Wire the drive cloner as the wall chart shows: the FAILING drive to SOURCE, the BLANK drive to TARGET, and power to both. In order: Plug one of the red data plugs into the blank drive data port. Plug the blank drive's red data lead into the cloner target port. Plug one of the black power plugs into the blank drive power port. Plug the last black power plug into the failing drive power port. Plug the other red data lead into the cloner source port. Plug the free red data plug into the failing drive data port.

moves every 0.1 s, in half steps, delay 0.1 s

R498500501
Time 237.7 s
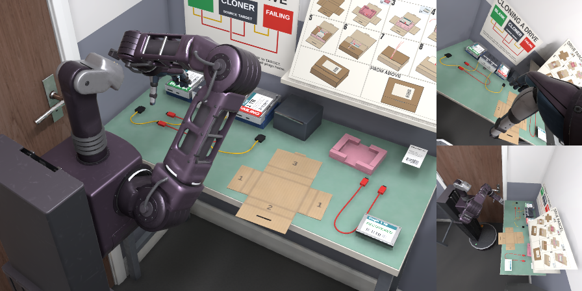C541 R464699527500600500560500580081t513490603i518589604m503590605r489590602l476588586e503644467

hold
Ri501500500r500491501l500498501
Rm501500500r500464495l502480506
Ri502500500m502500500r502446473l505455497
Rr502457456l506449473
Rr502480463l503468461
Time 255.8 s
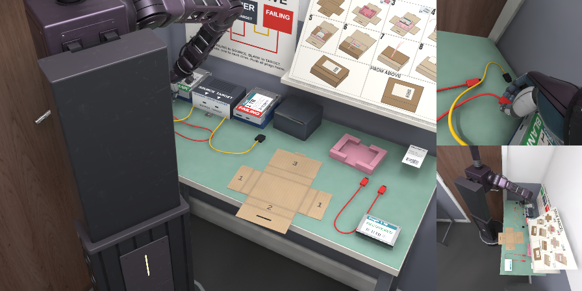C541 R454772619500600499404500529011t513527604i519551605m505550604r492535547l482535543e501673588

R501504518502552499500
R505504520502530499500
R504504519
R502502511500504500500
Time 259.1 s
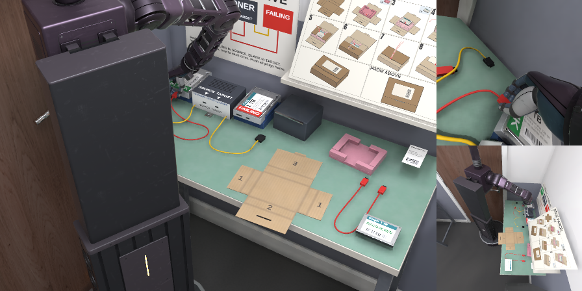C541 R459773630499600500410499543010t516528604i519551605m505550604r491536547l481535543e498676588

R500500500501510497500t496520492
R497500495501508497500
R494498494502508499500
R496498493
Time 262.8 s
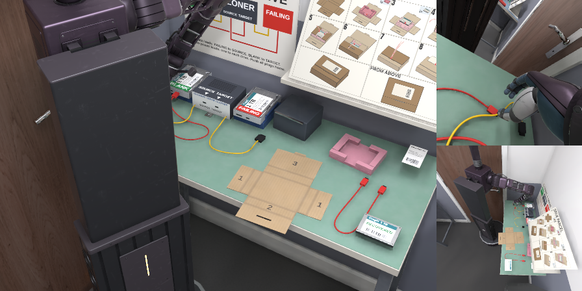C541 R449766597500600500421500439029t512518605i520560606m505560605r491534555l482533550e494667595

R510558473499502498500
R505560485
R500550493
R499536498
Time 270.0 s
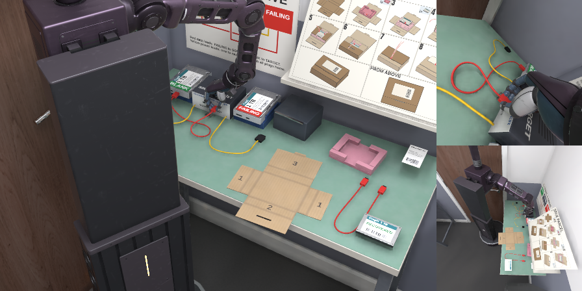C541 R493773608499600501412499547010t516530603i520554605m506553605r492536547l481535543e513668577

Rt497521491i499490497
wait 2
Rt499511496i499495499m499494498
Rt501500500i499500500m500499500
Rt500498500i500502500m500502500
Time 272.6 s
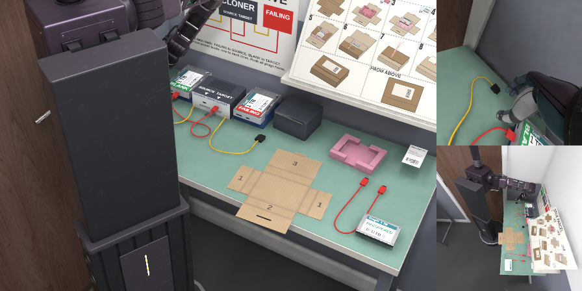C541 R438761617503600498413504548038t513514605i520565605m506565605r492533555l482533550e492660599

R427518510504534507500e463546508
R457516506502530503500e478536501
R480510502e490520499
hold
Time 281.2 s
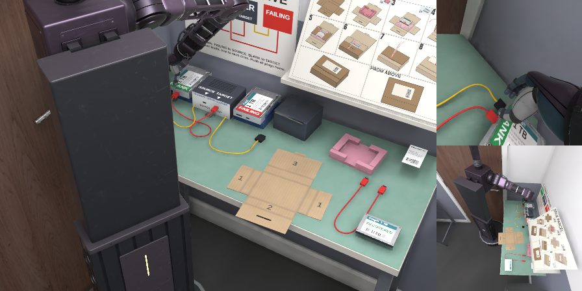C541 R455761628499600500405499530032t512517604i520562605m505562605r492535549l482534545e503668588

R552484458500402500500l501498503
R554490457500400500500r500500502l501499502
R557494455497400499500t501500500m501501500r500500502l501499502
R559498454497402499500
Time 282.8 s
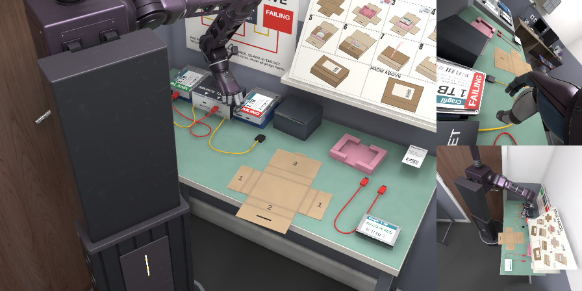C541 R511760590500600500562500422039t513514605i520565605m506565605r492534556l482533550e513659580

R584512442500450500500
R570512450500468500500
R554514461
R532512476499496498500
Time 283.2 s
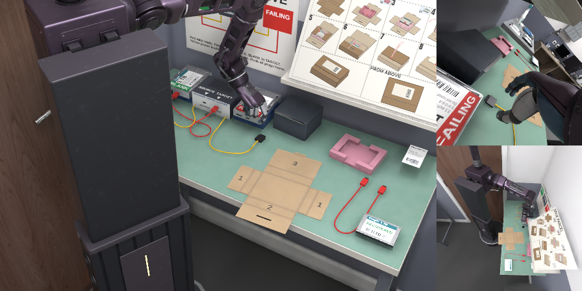C541 R524762581500600500580501439039t513514605i520565605m506565605r492534556l482533550e517656577

hold
hold
hold
hold
hold
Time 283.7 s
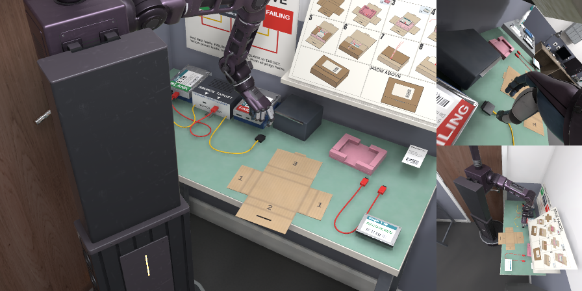C541 R528764579500600500580500440039t513514605i520565605m506565605r492534556l482533550e517657576

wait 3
R497512502
R495528503
R495546503
R497556502
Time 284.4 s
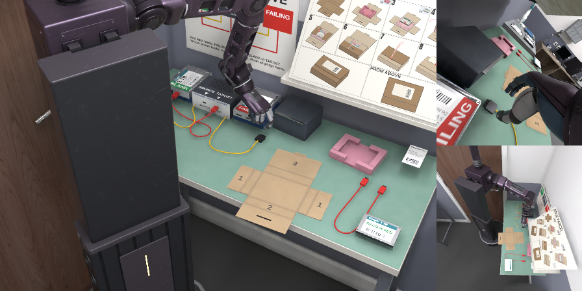C541 R527769580500600500580500440039t513514605i520565605m506565605r492534556l482533550e515661578

R497560499
R497556499
R497542499
R497528499
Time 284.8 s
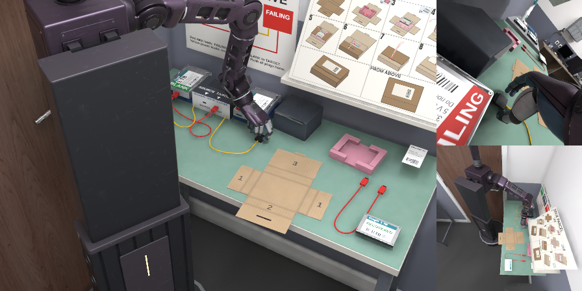C541 R527780580500600500580500440039t513514605i520565605m506565605r492534556l482533550e510671579

R497514499
hold
Rt500506500i500495500m500494500
R497500499500502500500t500504500i500496500m500495500
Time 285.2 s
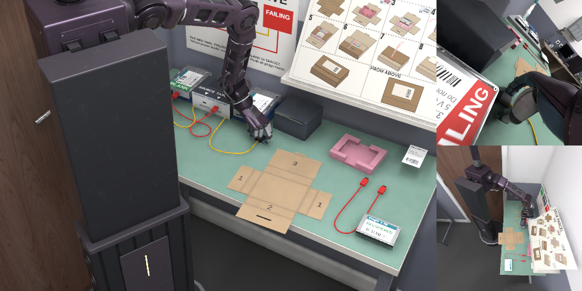C541 R527781580500600500580500440037t513514604i520564605m506564605r492534556l482533550e509673579

Rt500508499i500498500m500497500r500500499l500500499
Rt501517496i500494499m499495498r500500497l500500498
Rt502524494i499490498m499491497
R499500498t502520494i499490498m499491497l501500498
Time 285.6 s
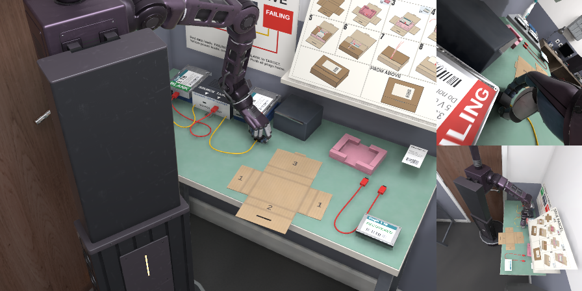C541 R527781580500600500579500439022t513524603i520559605m505559604r492534554l482533549e509673579

Ri499490498m500491497r500500498l501500498
Ri499490498m500490498r500500498
Rt501516495i499489498r500500498l500500498
Rt501517494m500490497r500500498l500500498
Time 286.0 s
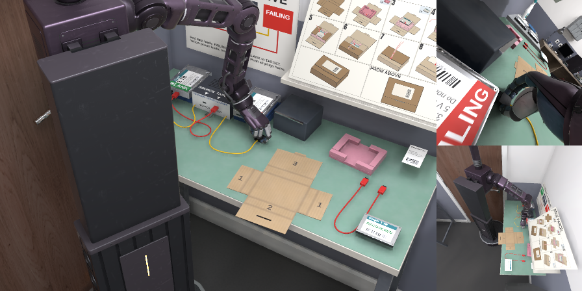C541 R527781580500600500579500439020t513525603i520558605m505558605r492533551l482533546e509673579

Rr500500498
hold
Rr500501498l500501498
hold
R497492502t501520493i499489497m499490496
R496478500r500501499l500501499
R494460501
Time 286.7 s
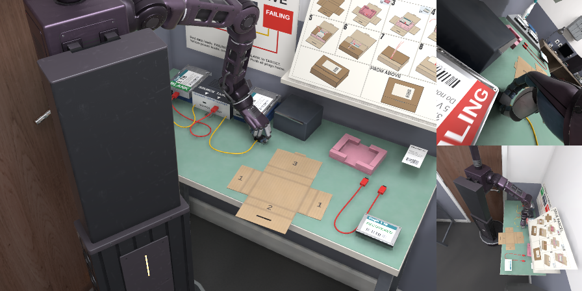C541 R527781580500600500579500439020t513525603i520557605m505558605r492534548l482534543e510673579

R488442503
R471434510500498500500
R449432520500496500500r499501499
R428448531500492500500
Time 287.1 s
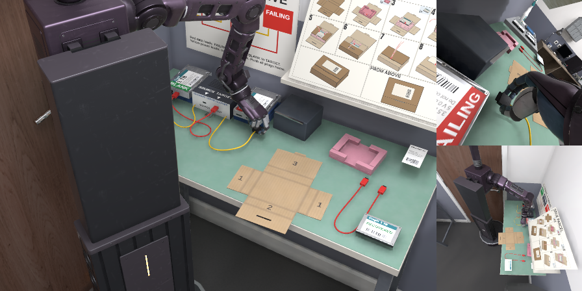C541 R523770581500600500580500440020t513525603i520557605m505558605r492535547l482535543e514662578

R416476538500488500500
R424508540500488500500e471528526
R442534536500490500500
R468542528500492500500
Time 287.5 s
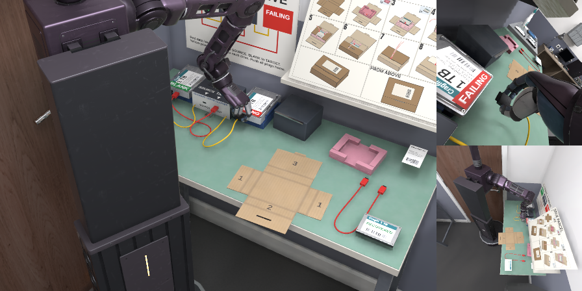C541 R509767588500600500584500445020t513525603i520557605m505558605r491536547l482535543e510665582

R489540516
R498526508
R499512503
hold
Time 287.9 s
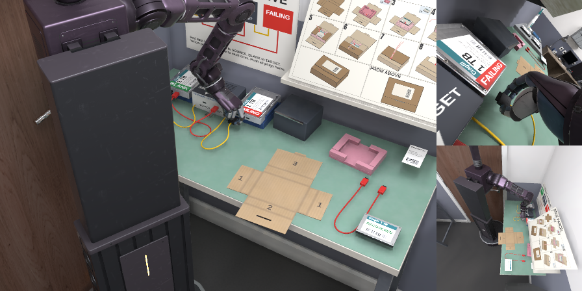C541 R506773592500600500585500448020t513525603i520557605m505558605r491536547l482535543e506670584

hold
R503498505502504499500
R507498512
R508498518502504499500
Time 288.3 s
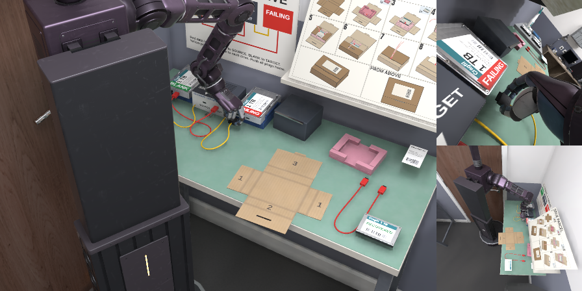C541 R507773593500600501584500446020t513525603i520557605m505558605r491536547l482535543e506670584

R507500517
R504500511
R502500508502502499500
R502498508502506499500
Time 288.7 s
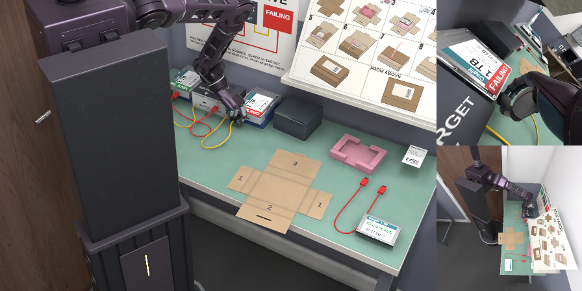C541 R508774595500600501584500446020t513525603i520557605m505558605r491536547l482535543e506671584

R503498510500508500500
R504498511500510500500t503521492m500489496
R505500513500508500500
R506500515502506499500
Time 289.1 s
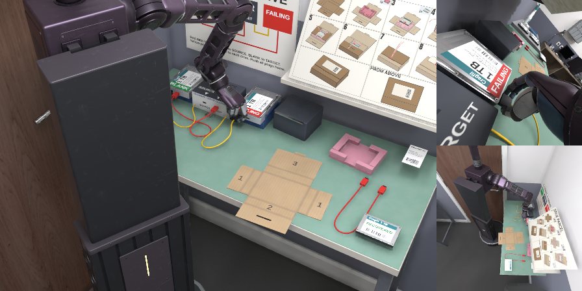C541 R509773596500600501581500441019t510526603i520557605m505559605r491536547l482535543e506671584

R506500518502504499500t507520493
R507500519502506499500
R504500519500508500500t510520493i499489497
R506500518502498499500
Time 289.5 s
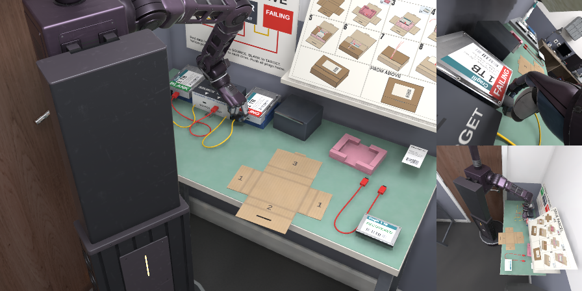C541 R510773598501600501578500437019t508526603i519557605m505559605r491536547l482535543e505671585

R503500510500488500500
R499500503502484499500t510520492
R496500498502488499500
R496500493500490500500
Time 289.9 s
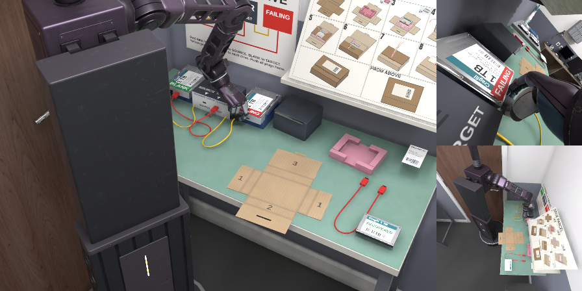C541 R510773598501600501582500442020t512525603i519557605m505558605r491536547l482535543e505671585

R495500491
R496500493500496500500
hold
Rt502521492i498488496m499491496
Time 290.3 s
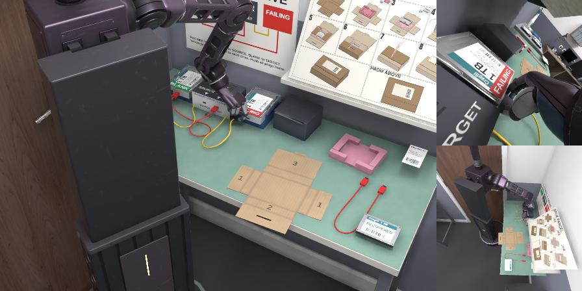C541 R510774597501600501584500446019t516525604i520557605m505556605r491536547l482535543e506671584

hold
hold
R498498497500494500500
R500498496498488501500t500521492
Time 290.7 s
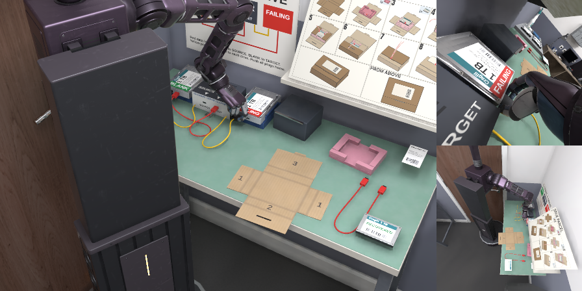C541 R510774597501600501585500447019t516525604i519557605m505556604r491536547l482535543e506671584

R500498496498486501500
R502498496498486501500
R503498501
R506498506
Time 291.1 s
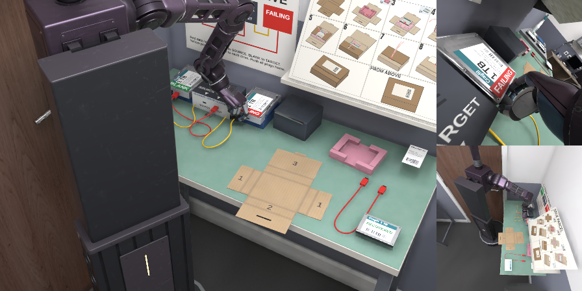C541 R510773597500600501589500454019t516525604i519557605m505556604r491536547l482535543e506670584

R506498510500506500500
R508498514500508500500t500521492i500489497
R508500514500504500500
R506500510500496500500
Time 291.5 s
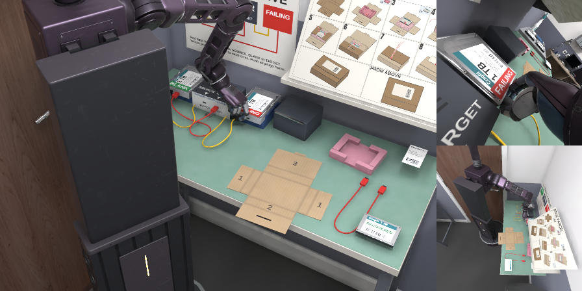C541 R510773598500600500587500451019t513525604i518557605m504557604r491536547l482535543e506671584

R503500505500492500500
R501500502
R499500498
R498498497
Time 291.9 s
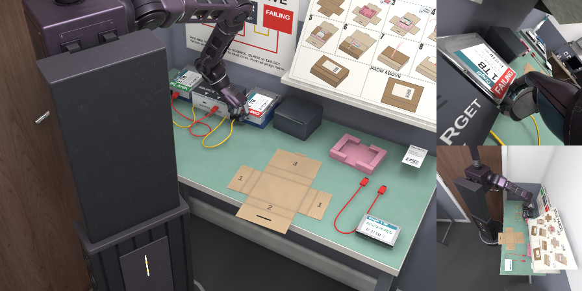C541 R510773597500600500588500453019t513525604i518557605m504557604r491536547l482535543e506671584

R498498497
hold
Rt500521492m500491497
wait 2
Rt499511497i500494499m500495499
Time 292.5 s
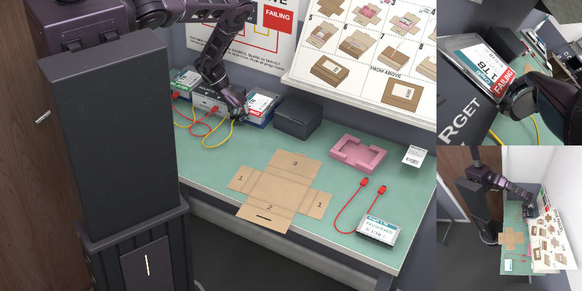C541 R510773597500600500589500453019t514525604i519557605m505557605r491536547l482535543e506670584

R499500498t501500500i499500500m500500499
Rt500498500i500502500m500502500
Rt500496500i500504500m500504500
hold
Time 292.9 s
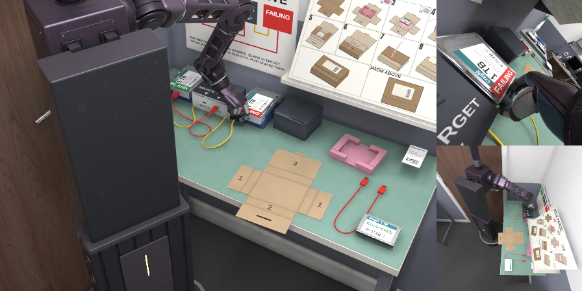C541 R510774597500600500589500454024t514522604i518559605m505559605r491536547l482535543e506670584

Rm500501500
Ri500502500
Ri501502500
Ri501502500
Ri501502500
hold
Ri500502500
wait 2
R495500496502506499500i501502500
R493502492501512497500t498503500i502498500m500496500r500498509l501498507
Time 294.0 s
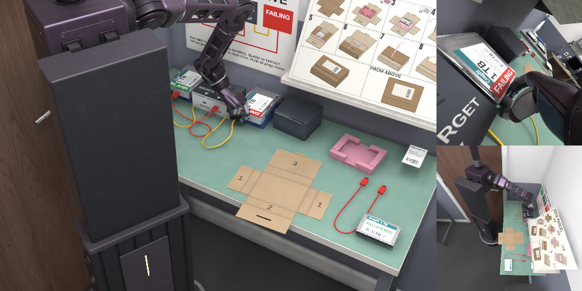C541 R510774597500600500589500454028t514520604i518562605m505560605r491536547l482535543e506670584

R493502492499510498500i501493500
R497500495500506500500i500491500m500496500
Rt500503500i500496500m500501500
Ri500499500m500498500
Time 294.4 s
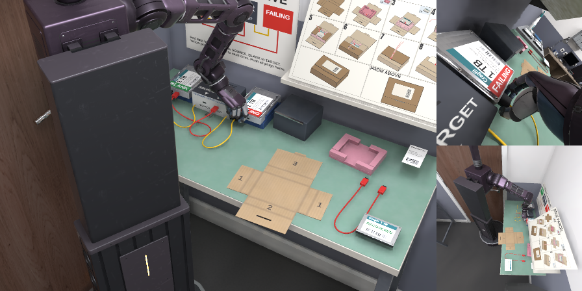C541 R510774596500600500586500448023t513521604i520557605m505557605r491534555l482533550e506671584

Rt501514497i499496499m500494498r500500498l500500499
Rt502523492i498489497m500488496l500500498
Rt503526490i498487496m499487495r500500497
Rt503526489i499486495m499485494l501500498
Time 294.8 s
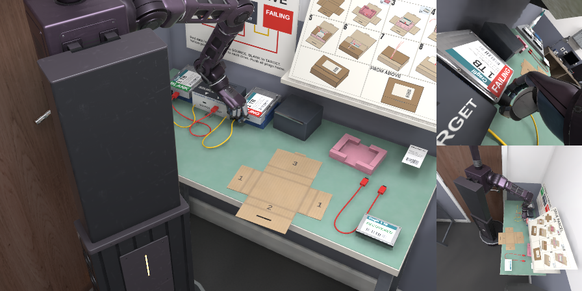C541 R509774596500600500586500448020t513524604i519557605m506556605r491534554l482533548e506671584

Rr500500498l501500498
Rt502525490i499487496m500486495r500500498
Rt502524490m500487495r500500498l500500498
Rt502523491i498488497m500488495r500500498
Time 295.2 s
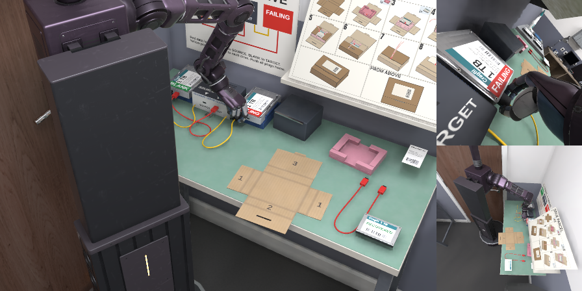C541 R510774596500600500586500448019t513524604i520556605m506556605r491534551l482533546e506671584

Rt502521492i498489497r500500498l500500498
Rt501520493i498490497m499489496r500501498
Rt501519494i499491497m499490496r500501498l500501498
Rt501518494
Rt501517495m499491497r500501499
Ri499492498r500501499l500501499
R499498498t501519494i499491498m500490496
hold
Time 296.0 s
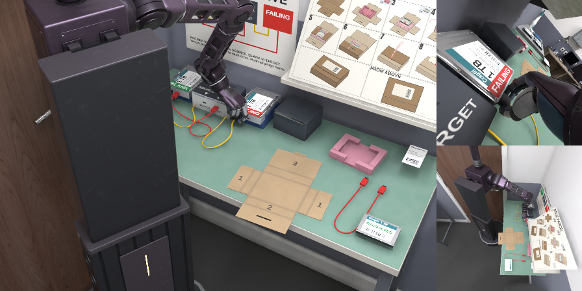C541 R510774596500600500586500448020t513523604i520556605m505556605r492535548l482535543e506671584

hold
hold
R500498500500502500500
R501498502t501517494i499492497m499491496r500501499
R501498506500502500500
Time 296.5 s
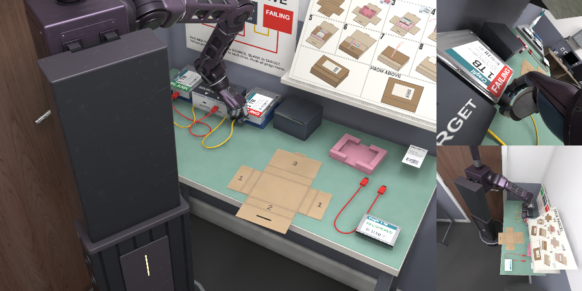C541 R510774596500600500585500448020t512523604i520556605m506556605r492535547l482535542e506671584

R503498510500504500500t502517495i499493498m499491497
R505498513500506500500t503520493i499491498m499490496
R505500516500508500500t505523491i499489497m499488495
R505500516
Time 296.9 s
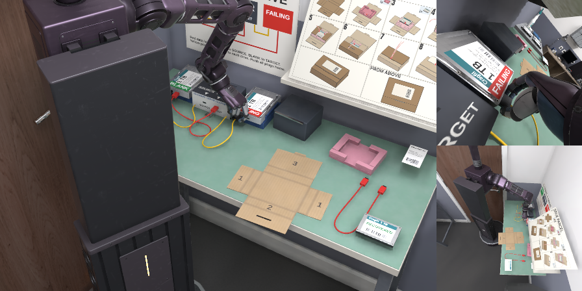C541 R510774597500600500584500445020t509524604i520556605m505557605r492536547l482535542e505671584

R505500513502496499500t507522492i498490497
R506498510502488499500
R503498505502488499500t508521493i499490497
R499498498
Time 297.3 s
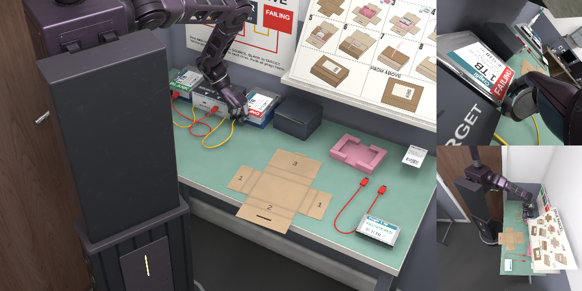C541 R510774597500600499585500447019t509524604i519556605m504556605r492536547l482535542e505671584

R497498495502500499500t507520493i500491497m500489496
R496498493m500490496
R496498493t505520494
Rm500491497
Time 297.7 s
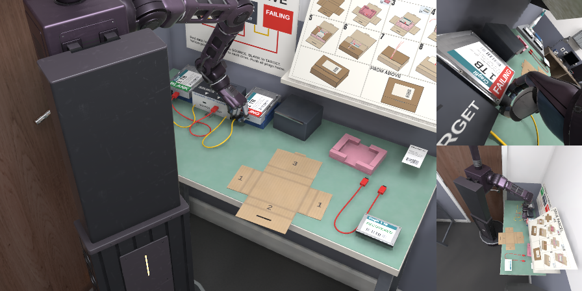C541 R510774597500600500586500448020t513523604i520556605m504555605r492536547l482535542e506671584

Rt503520493
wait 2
Rt501510497i499496499m500495498
R499500498t500500501i500499500m500499500
Rt500498500i500502500m500502500
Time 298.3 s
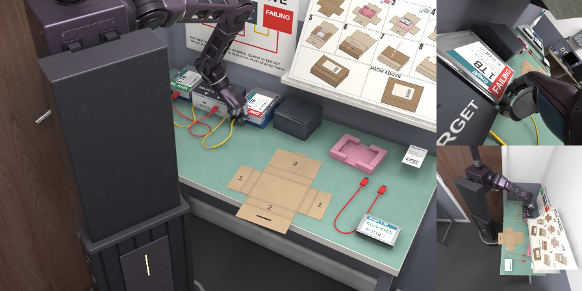C541 R510774596500600500586500448021t513522605i520556605m505555605r492536547l482535542e506671584

Rt500497500i500504500m500505500
Rt500495499i500507500m500507500r500500501l500500501
Ri500505500m500505500r500498505l500499502
Rt500497500i500502500r500499504l501498505
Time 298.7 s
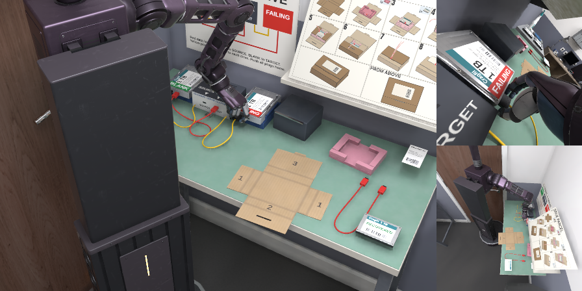C541 R510774596500600500586500448032t513517604i520562605m505562605r492535548l481535543e506671584

Rr500498504l500499503
Rr500499504
Rt500501500r500499504l500500501
Rr500501503
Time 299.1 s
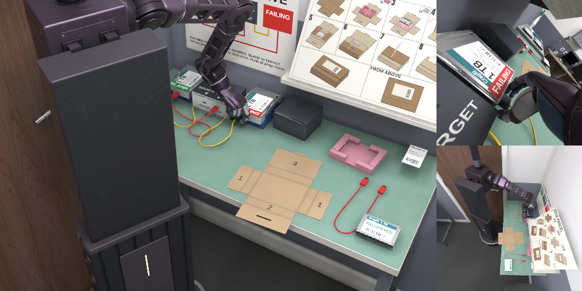C541 R510774596500600500585500448034t513516604i520562605m505562605r492533554l481533546e506671584

Rr500500502
Rr500500501l500500501
R499494498l500500501
R498478497l500500501
R496456493l501500502
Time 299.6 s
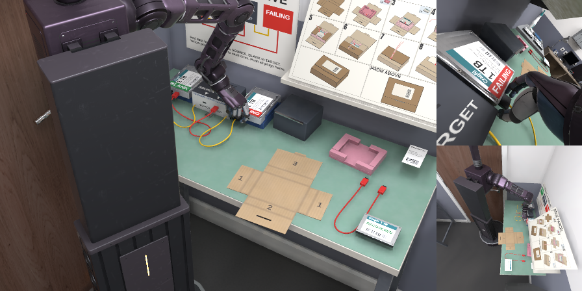C541 R510774596500600500586500448033t513517604i520562605m505562605r492534555l482533548e506671584

R496436477
R499428452500498500500
R510442415500496500500t500506499i500498500m500497499r500500499
R526466385t500501500i500501500m500499500r499500500
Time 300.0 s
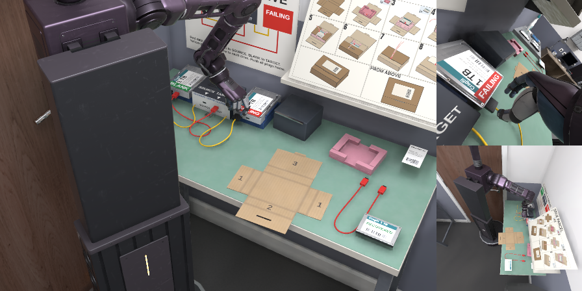C541 R510761590500600501586500449033t513517604i520562605m505562605r492534556l482533550e514659579

R541488372498498501500t500507499i500497500m500497499r500500499
R551502370498498501500t500498500i500499500m500500501r500500501
R562508376i500499500
R568512383499498498500
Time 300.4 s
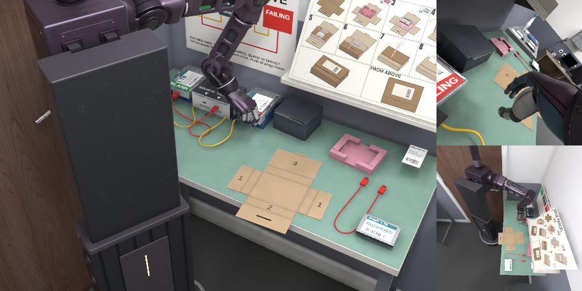C541 R517759569500600500587500451026t513521604i520560605m505560605r492534555l482533550e518654575

R567510401
R562510420
R552506442
R538504462
